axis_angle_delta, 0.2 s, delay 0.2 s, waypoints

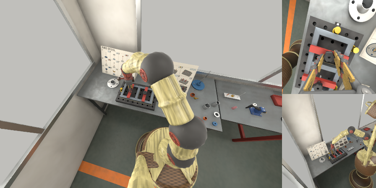R 530 335 108, -1 0 -100, 98 18 -1, 39. Base. Camera 42 199 891, 49 3 -87, 7 -100 0

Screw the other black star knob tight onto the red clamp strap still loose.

position: 0.2 0.3 0.0; rotation: -0.01 0.01 -1.00 6.0; gripper: 3.0
base: 0.0 0.0 0.0
